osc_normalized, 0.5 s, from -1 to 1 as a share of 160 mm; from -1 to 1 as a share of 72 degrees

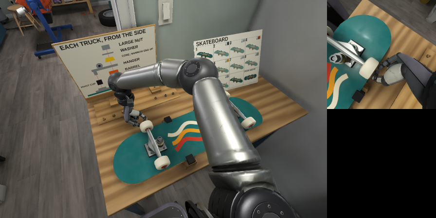R 470 -99 104, -36 -66 -66, 1 70 -71, 11, tips 13 22 105, 14 55 105, 6 38 53, -8 35 48. Base. Head -25 52. Camera 120 -32 637, 56 -26 -79, -42 -91 0

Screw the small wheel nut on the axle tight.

[0.000, -0.034, 0.011, 0.831, -0.015, 0.006, 0.64, 0.001, 0.010, 0.001, 0.002, 0.007, 0.000, -0.001, 0.008, 0.027, 0.000, -0.006, 0.023, 0.000, 0.000, 0.000, 0.000, 0.000]
